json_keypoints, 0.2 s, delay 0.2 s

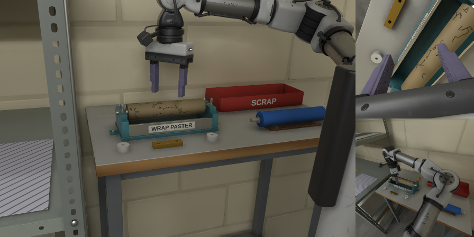R 563 382 130, -1 1 -100, 48 88 1, 66. Camera -228 385 350, 94 -4 -35, -3 -100 3
{"arm": {"points": [564.0, 379.9, 249.8, 542.6, 343.9, 129.5, 583.7, 419.1, 130.2]}}

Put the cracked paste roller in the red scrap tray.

{"arm": {"points": [617.9, 381.5, 219.3, 577.0, 368.4, 99.4, 657.2, 398.5, 99.3]}}
